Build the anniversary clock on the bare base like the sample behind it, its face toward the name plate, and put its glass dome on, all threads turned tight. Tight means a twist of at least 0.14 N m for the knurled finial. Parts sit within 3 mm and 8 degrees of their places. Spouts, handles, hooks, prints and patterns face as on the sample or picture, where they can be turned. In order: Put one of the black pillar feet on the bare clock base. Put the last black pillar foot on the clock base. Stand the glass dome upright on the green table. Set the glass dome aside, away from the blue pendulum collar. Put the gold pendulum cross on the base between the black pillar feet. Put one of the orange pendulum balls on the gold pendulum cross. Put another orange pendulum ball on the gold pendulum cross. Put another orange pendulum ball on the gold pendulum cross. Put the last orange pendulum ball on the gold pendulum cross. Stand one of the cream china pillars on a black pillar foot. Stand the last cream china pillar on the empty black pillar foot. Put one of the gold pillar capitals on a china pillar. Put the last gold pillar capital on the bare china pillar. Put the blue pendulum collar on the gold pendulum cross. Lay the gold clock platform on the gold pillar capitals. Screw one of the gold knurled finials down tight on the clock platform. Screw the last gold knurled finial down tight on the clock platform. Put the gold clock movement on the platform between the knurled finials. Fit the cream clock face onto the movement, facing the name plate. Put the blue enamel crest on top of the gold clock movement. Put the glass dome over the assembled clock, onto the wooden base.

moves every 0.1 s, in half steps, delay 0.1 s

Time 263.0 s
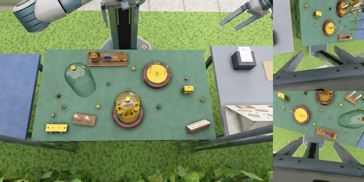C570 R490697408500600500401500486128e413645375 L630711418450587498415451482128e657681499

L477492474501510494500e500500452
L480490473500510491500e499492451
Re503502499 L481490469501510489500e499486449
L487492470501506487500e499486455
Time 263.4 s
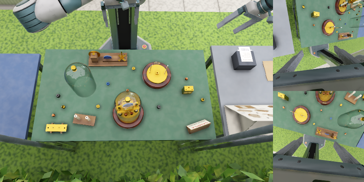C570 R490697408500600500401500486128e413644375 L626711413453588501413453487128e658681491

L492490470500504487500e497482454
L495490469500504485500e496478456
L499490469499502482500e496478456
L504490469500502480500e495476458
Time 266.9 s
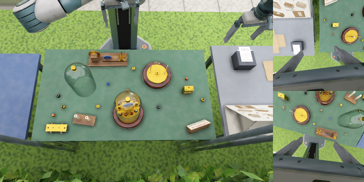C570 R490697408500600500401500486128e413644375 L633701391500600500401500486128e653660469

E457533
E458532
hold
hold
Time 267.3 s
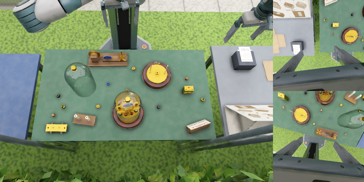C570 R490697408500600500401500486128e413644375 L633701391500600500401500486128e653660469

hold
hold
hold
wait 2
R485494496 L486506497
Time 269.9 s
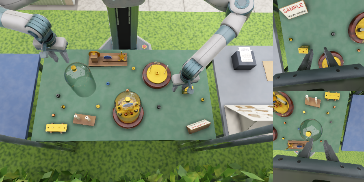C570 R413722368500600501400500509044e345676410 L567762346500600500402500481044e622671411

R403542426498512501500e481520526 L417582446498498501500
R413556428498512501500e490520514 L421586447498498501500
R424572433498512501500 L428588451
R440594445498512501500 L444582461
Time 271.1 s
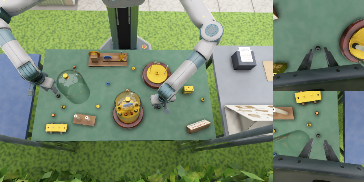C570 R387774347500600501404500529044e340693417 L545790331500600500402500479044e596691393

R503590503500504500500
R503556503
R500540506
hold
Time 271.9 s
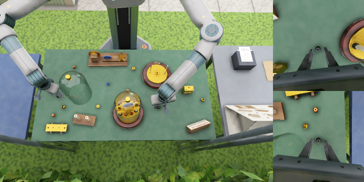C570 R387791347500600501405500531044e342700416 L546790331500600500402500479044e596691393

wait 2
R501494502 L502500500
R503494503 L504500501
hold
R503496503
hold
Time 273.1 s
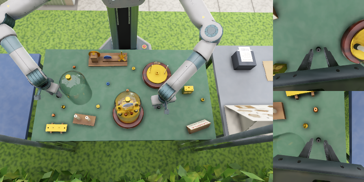C570 R388790348500600501405500531044e342700416 L546792331500600500402500479044e596692393

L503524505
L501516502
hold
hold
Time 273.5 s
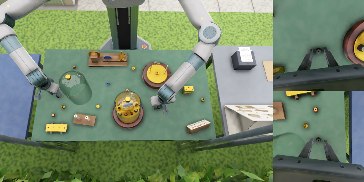C570 R388790348500600501405500531044e342699416 L546796331500600500402500479044e595694393

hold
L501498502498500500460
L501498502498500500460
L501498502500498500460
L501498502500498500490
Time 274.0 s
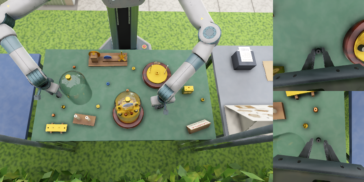C570 R388790348500600501405500531044e342699416 L546796331500600500402500479023e595694393

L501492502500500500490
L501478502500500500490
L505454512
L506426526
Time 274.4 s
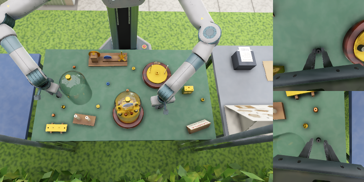C570 R388790347500600501405500531044e342699416 L546795331500600500402500479023e595694393

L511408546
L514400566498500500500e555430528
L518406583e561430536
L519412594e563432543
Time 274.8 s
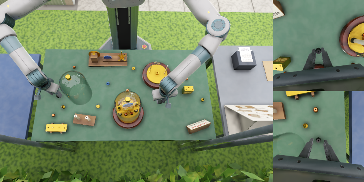C570 R388790348500600501405500531044e342699416 L547781337500600499402500479023e603684396

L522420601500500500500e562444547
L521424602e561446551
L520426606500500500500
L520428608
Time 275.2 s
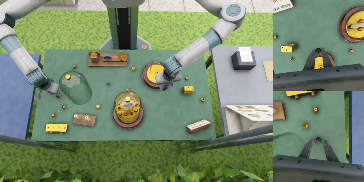C570 R388790348500600501405500531044e342700416 L551766354501600497402500479023e615672405

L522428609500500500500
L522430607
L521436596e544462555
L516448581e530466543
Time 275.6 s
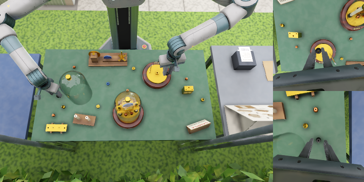C570 R388790348500600501405500531044e342700416 L554754372501600495402500479023e626665416

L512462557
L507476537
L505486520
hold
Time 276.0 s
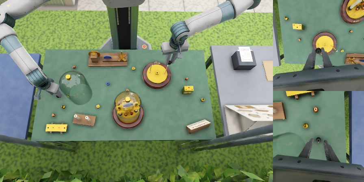C570 R388790348500600501405500531044e342699416 L556746383501600496402500479023e630660423

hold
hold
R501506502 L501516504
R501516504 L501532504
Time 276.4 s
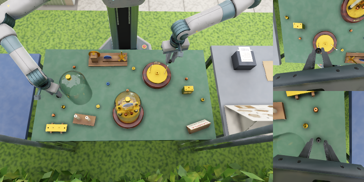C570 R388790348500600500405500531044e342699416 L557746384501600497402500479023e631659423

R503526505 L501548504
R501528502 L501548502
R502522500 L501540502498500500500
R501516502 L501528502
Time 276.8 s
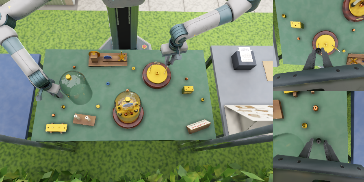C570 R388795348500600501405500531044e343701415 L557754384501600497402500479023e631663422

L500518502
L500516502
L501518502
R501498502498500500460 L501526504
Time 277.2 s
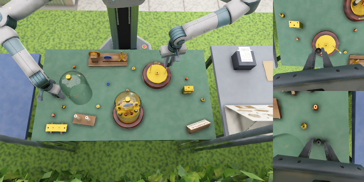C570 R388796348500600501405500531044e343702415 L556757384501600496402500479023e630666421

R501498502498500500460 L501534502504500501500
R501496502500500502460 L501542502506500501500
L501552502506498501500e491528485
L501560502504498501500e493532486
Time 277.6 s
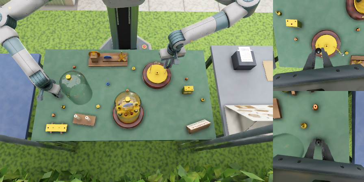C570 R388796348500600500405500531023e343702416 L556764384500600498402500479023e630670419

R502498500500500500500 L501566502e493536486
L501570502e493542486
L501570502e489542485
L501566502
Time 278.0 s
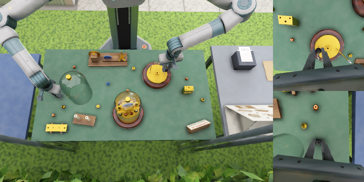C570 R388796348500600500405500531023e343702415 L556778384500600500402500478023e628678416

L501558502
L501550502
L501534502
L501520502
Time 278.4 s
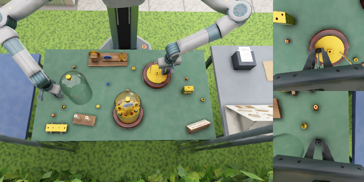C570 R388796348500600500405500531023e343702415 L556786384500600500402500478023e628682415

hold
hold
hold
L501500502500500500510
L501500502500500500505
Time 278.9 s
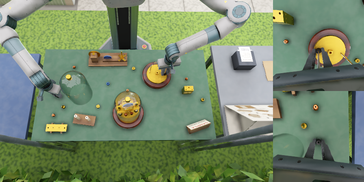C570 R388796348500600500405500531023e343702415 L557788384500600500402500478023e627684415

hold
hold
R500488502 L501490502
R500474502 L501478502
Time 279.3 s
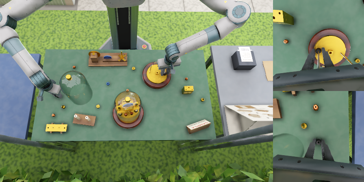C570 R388796348500600500405500531023e343702415 L557788384500600500402500478028e627684415

R502446500 L501450502
R508416500 L500420502
R520392493 L500394500e505434512
R537380485 L501380502
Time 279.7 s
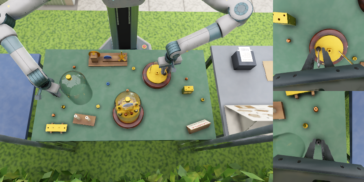C570 R388786347500600500405500531023e342698416 L556779384500600499402500478028e629677417

R556386473e523466458 L506384493
R578400462500500502500 L510402476
R596424455 L518434453
R609446447 L524466430502498500500
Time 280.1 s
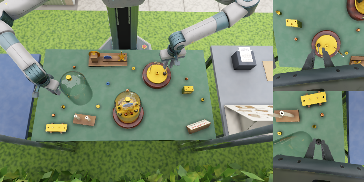C570 R396769343500600500405500531023e345693411 L557761383500600499402500478028e630668419

R617464445 L530488417500496500505e486498484
R623476449498500500500 L532500409e479506476
R627482456 L532504409498496500500e476506473
R630482469 L532506407498496500500
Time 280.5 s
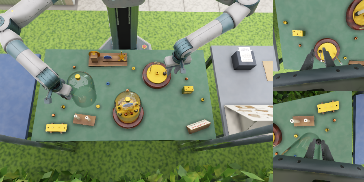C570 R416762334499600500405499531023e358692396 L561757369500600500403500476033e628667418

R632482484 L534508401498494500500
R632482499498498500500 L536512392
R632482515 L538518386498494500500e454528453
R628480531 L538524384e447532449
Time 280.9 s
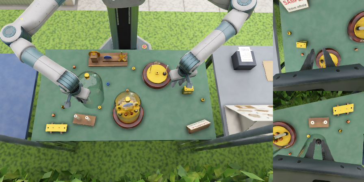C570 R439759329499600499405500531023e373692383 L567759351500600500404500474033e623669412

R624480546 L534532399498496500500e446534451
R619482559 L526538422
R615482569498500500500 L516536453
R611482576 L508528475
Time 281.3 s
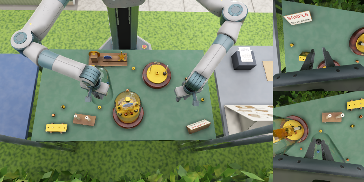C570 R462756336499600498405500531023e386692376 L573764332499600501404500471033e615675404

R610482580 L504516493
R609482582
R608482579 L500500502498498500500
R608482579500500500500
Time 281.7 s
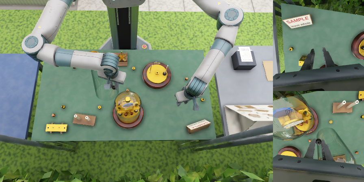C570 R481753349499600497405500531023e399691371 L575768329500600500404500471033e613678403

R606482579
R608482579 L500498502
R608482579
R608482579
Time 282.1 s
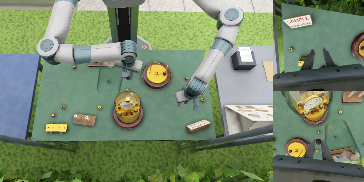C570 R500750363499600497405500531023e417690367 L575768329500600500404500470033e613678403

R605482581
R605482581
R595484572498500500500
R581486562
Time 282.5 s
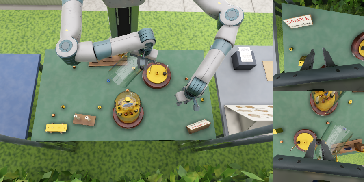C570 R522747378498600497405499531023e443688366 L575768329500600500404500470033e613678403

R557490544
R534492529500500498500
R517496515
hold
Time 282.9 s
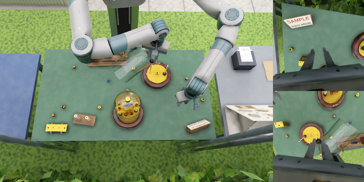C570 R532746385498600496405499531023e451687367 L575768329500600500404500470033e613678403

hold
hold
hold
hold
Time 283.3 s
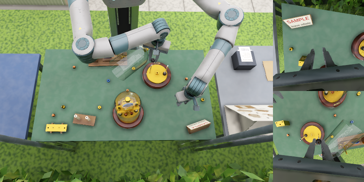C570 R533745386499600497405500531023e452687368 L575768329500600500404500470033e613678403

R495498503 L495496503
R493498502
hold
hold
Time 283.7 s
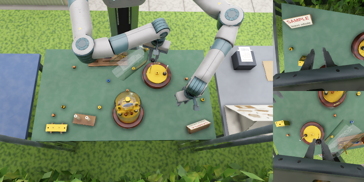C570 R533745386499600497405500531023e452687368 L575768329500600500404500470033e613678403

hold
R497516503
R497532503
R497546503
R498548501
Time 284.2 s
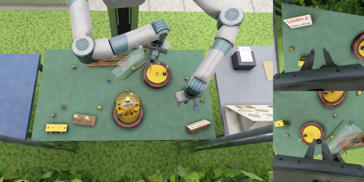C570 R532748386499600497405500531023e452689368 L575768329500600500404500470033e613678403

R498540501
R498528501
R497518503
R497516503
